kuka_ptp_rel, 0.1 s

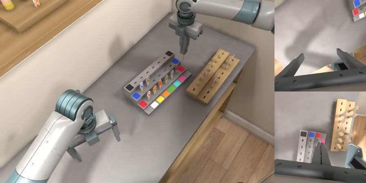R joints 64 25 -66 76 62 -97 -65, 706 -187 178, 1 -4 -100, -94 -33 0, 1. L joints 46 56 -52 125 70 -102 59, 471 315 213, 0 0 -100, 0 -100 0, 128. Torso joints 846. Base. Camera 123 288 952, 53 -21 -82, -47 -88 -8

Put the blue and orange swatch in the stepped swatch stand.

R: PTP_REL {A1 0.42, A2 -2.83, A3 -0.48, A4 -1.64, A5 -0.81, A6 -0.33, A7 1.58}
R: GRIP(0.0)
